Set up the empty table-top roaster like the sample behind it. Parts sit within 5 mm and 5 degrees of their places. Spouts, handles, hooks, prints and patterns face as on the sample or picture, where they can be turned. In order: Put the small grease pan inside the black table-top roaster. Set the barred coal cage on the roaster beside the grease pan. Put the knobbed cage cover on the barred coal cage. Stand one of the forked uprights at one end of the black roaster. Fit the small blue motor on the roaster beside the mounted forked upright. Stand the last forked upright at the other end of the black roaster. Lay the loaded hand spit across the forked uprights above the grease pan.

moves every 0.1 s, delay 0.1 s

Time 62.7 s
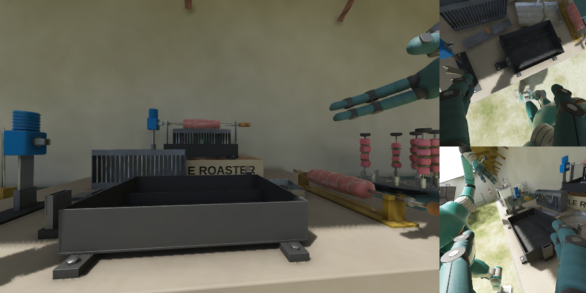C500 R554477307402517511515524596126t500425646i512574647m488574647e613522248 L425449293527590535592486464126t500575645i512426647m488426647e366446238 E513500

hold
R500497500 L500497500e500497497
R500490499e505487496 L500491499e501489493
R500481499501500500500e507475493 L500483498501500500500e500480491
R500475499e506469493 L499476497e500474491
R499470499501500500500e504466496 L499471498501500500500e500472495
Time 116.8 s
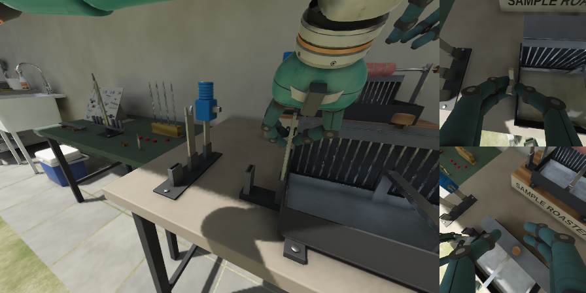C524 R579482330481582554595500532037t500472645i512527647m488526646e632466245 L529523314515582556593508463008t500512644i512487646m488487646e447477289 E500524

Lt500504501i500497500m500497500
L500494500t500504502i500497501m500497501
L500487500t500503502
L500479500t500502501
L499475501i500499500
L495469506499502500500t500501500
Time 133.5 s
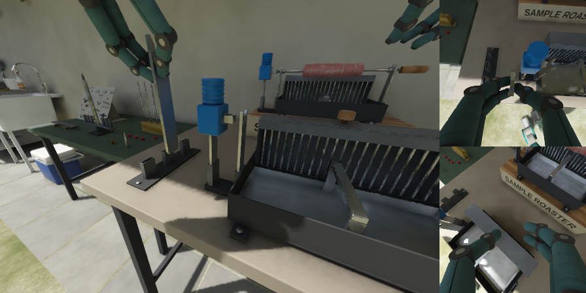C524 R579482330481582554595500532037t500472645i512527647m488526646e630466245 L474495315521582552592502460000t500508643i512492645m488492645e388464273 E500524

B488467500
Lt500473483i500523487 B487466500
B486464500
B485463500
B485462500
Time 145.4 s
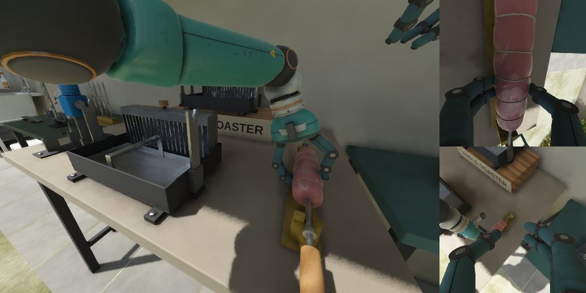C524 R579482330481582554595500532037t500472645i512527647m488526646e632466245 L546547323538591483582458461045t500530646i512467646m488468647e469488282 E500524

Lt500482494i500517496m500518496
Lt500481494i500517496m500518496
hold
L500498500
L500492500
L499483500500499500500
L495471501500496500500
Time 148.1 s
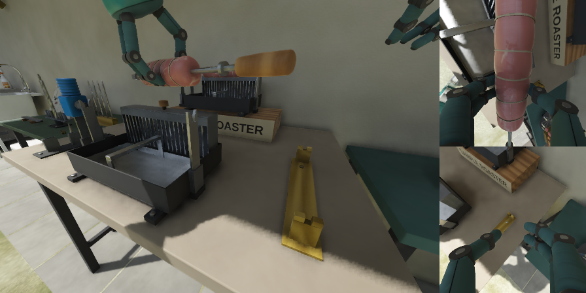C524 R579482330481582554595500532037t500472645i512527647m488526646e632466245 L467495335527591531561459568043t500529645i512469646m488469647e395468276 E500524

L456505509500482500500
L459514509500483500500
L464521508500485501500
L477522505500491501500
L490518501500496500500
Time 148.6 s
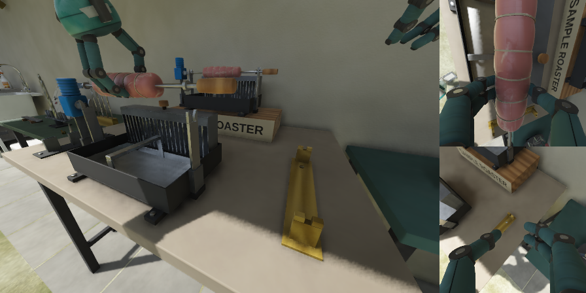C524 R579482330481582554595500532037t500472645i512527647m488526646e632466245 L447503339517591537540459582043t500529645i512469646m488469647e386470269 E500524

L498510500
hold
hold
hold
hold
L502502501501500502500
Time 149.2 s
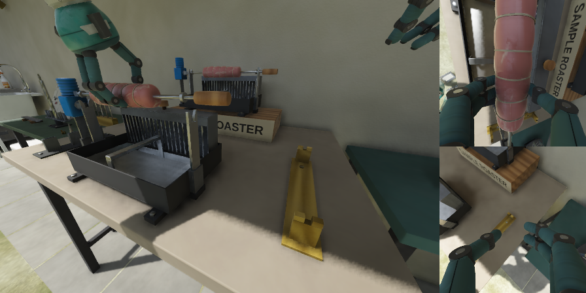C524 R579482330481582554595500532037t500472645i512527647m488526646e632466245 L447506339517591537539459583043t500529645i512469646m488469647e385471268 E500524

L503506503
L503511502
L501514501
L499514500
L499512499
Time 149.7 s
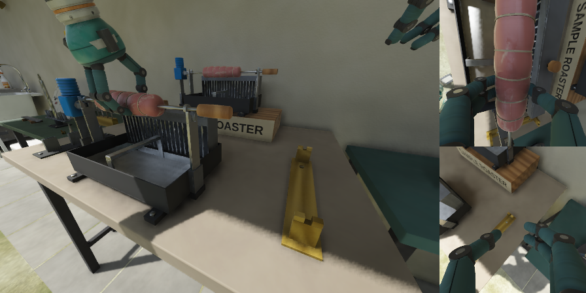C524 R579482330481582554595500532037t500472645i512527647m488526646e632466245 L447512340516591537540459582043t500529645i512469646m488469647e386474269 E500524

L500509499
L500506499
L501502500
L500500500
hold
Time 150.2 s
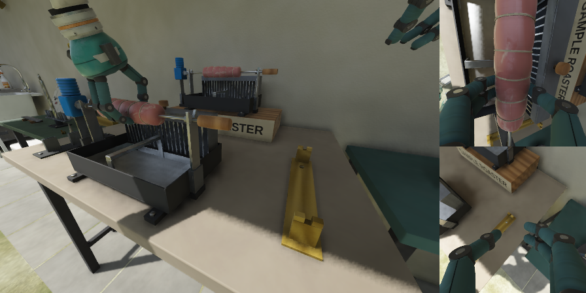C524 R579482330481582554595500532037t500472645i512527647m488526646e632466245 L447515340516591538540459582043t500529645i512469646m488469647e386476268 E500524

hold
L500500500t500490498i500508499m500509499
Lt500499500i500501500m500501500
Lt500502500i500499500m500499500
Lt500503500i500497500m500497500
Lt500503500i500496500m500496500
Lt500509500i500493500m500493500
Lt500509500m500493500
hold
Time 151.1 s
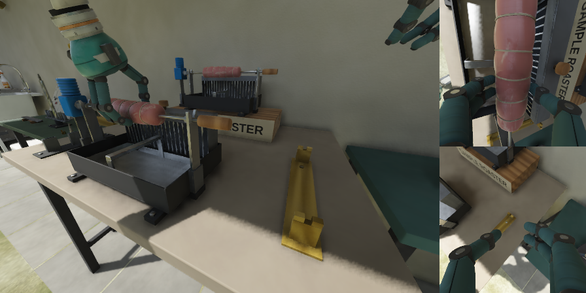C524 R579482330481582554595500532037t500472645i512527647m488526646e632466245 L447515340516591538540459582057t500537646i512462647m488463647e386476268 E500524

hold
hold
L500497499
L499494497
L498489495
L497484494
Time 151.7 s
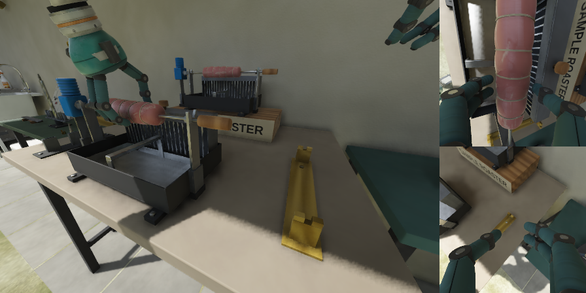C524 R579482330481582554595500532037t500472645i512527647m488526646e632466245 L447514340516591538540459582065t500541645i512460647m488460647e385475268 E500524

L497483494
L498487495
L498489496
L499487496
L500479494
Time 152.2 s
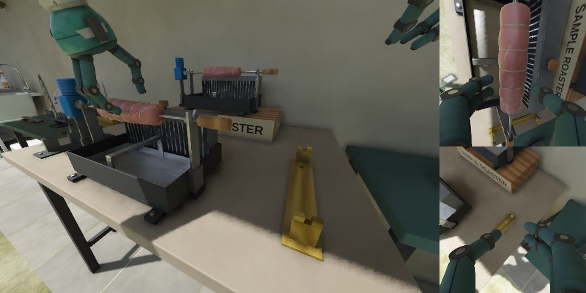C524 R579482330481582554595500532037t500472645i512527647m488526646e632466245 L446506337516591538540459582065t500541645i512460647m488459647e383471267 E500524

L500468489
L499460483t500508500i500491500m500492500
L498457477t500517500i500483500m500483500
L498459475t500516500i500484500m500484500
L499461475
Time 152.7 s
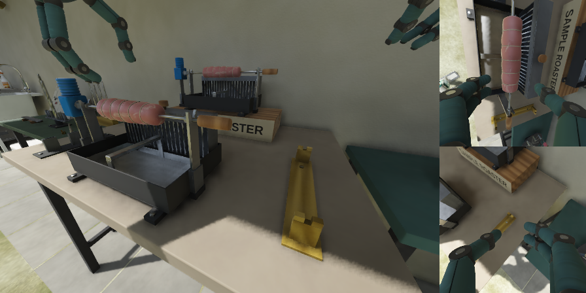C524 R579482330481582554595500532037t500472645i512527647m488526646e632466245 L446489329516591538540459582080t500549646i512452647m488452647e382463265 E500524

L499468479
L499478486
L499488492
L500495497
hold
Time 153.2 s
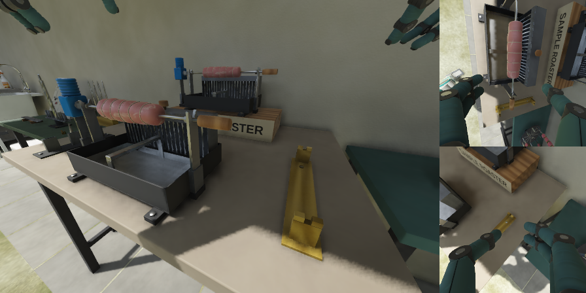C524 R579482330481582554595500532037t500472645i512527647m488526646e632466245 L445475320516591538540459582099t500559646i512443647m488442647e381456263 E500524

hold
hold
hold
hold
hold
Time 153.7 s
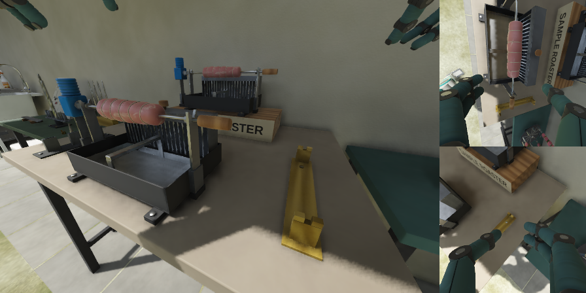C524 R579482330481582554595500532037t500472645i512527647m488526646e632466245 L445474319516591538540459582099t500559646i512443647m488442647e381456263 E500524

hold
hold
hold
hold
hold
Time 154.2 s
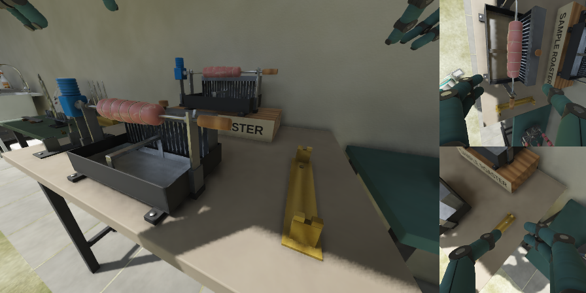C524 R579482330481582554595500532037t500472645i512527647m488526646e632466245 L445475319516591538540459582099t500559646i512443647m488442647e381456263 E500524

done
